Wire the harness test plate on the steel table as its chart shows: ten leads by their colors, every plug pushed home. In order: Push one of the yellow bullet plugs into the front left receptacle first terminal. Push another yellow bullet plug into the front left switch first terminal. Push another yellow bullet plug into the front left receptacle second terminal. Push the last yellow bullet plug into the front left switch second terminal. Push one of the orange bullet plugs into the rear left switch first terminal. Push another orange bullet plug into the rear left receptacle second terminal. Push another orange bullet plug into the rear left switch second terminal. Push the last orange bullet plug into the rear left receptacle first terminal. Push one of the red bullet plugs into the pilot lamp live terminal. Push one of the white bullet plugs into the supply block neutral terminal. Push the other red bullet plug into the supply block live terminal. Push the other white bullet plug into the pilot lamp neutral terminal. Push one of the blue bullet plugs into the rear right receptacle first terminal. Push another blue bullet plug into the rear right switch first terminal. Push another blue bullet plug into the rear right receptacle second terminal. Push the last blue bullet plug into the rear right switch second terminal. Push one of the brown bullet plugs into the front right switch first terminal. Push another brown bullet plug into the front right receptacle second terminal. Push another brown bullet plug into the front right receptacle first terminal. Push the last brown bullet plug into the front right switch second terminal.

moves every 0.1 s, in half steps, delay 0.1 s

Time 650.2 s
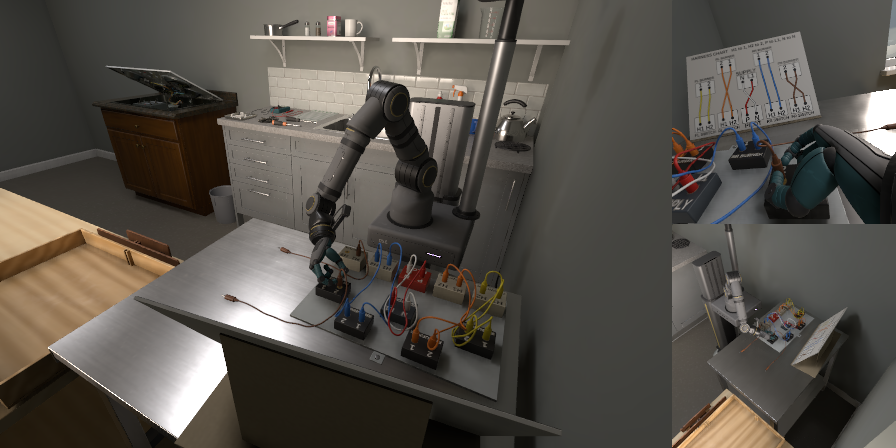C529 R505622396561556444433500426007t516525591i515550592m506538552e534536468

Rt499500500m500498506
Rm500499507
Rm499500505
Rm499500504
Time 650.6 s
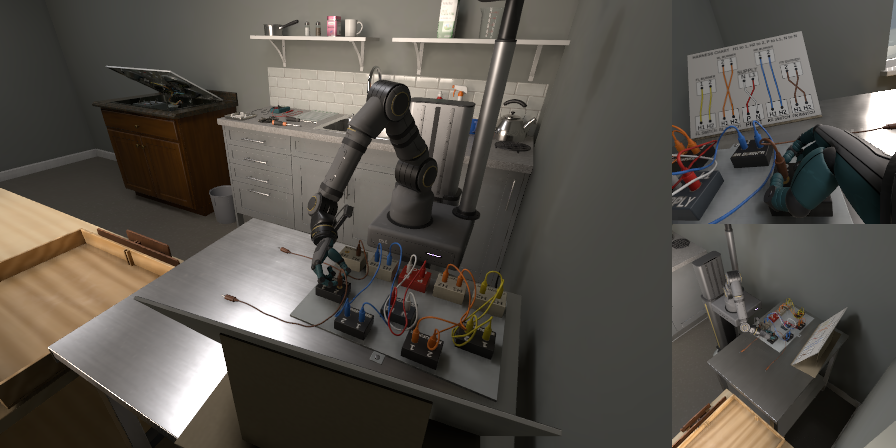C529 R506622396561556444433500426009t515524591i514555592m506536559e534536468

hold
Rm500500502
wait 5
R497498500
hold
hold
R500498500
hold
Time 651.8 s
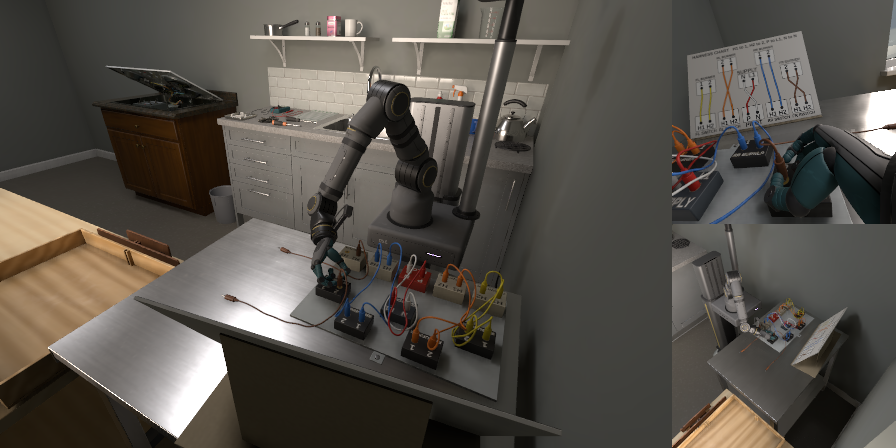C529 R506622397561556444433500426009t515524591i514555592m505536562e534536468

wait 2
Rt500503500i501497500
Rt500505499i501495500
Ri501495500
Ri500495500
Ri500495500
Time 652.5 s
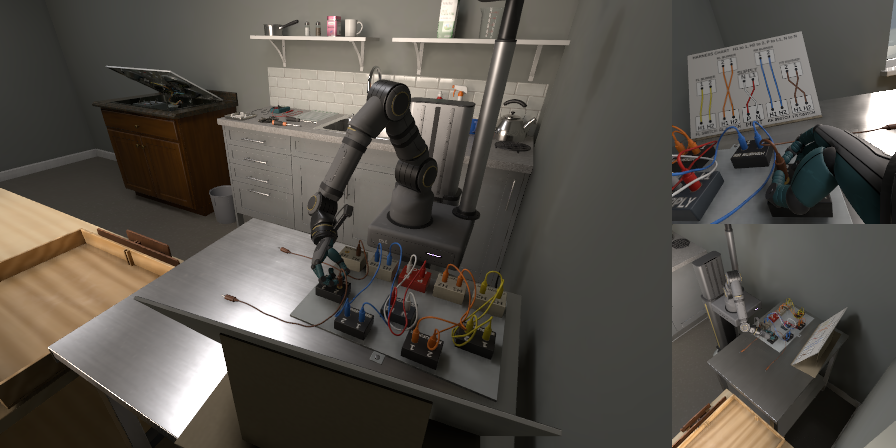C529 R506622397561556444433500426003t515528590i515550592m505536562e534536468

Rt500498499i500498498
Rt500502498i501495497m500500498
Rt501507496i502493495m500500497
hold
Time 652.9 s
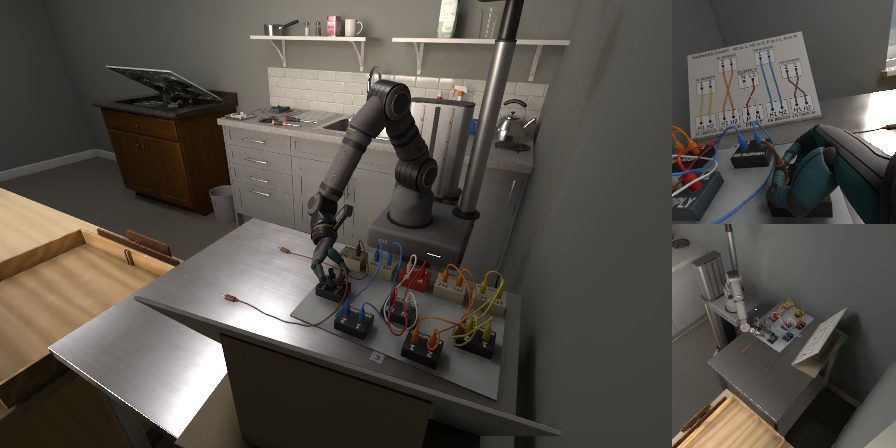C529 R506622396561556444433500426002t515528590i516548591m505536561e534536468

Rt501509497i501491496m500500497
hold
Rm500500497
Rt501509496i502491495
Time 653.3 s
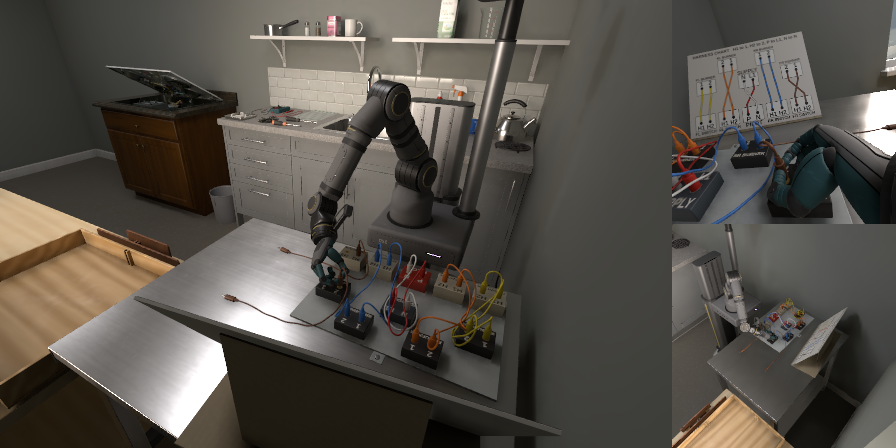C529 R506622396561556444433500426002t514528590i515548592m505536557e534536468

Rm500500497
hold
hold
Rt502513493i502486491m500501499
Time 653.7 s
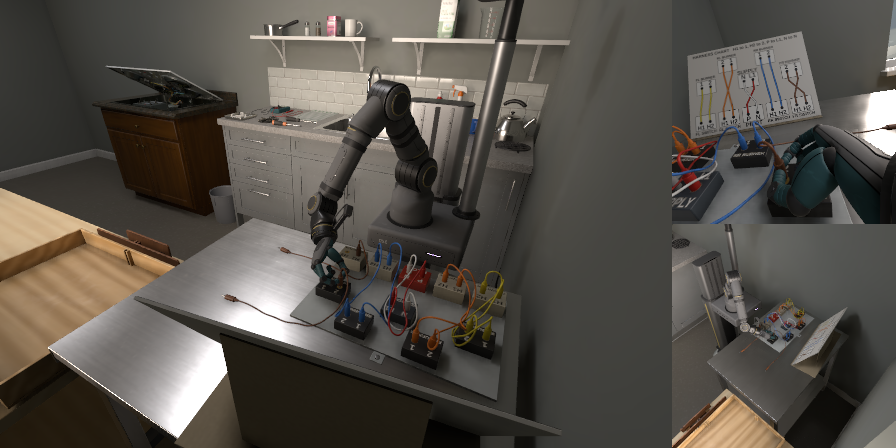C529 R506622397561556444433500426002t515528590i516548592m505536555e534536468

R499502498t503518489i504482487m500501499
R500504500497500502500m500501499
R500506500496500505500t503519488i504481486m500501499
R500508500495500506500i504481487
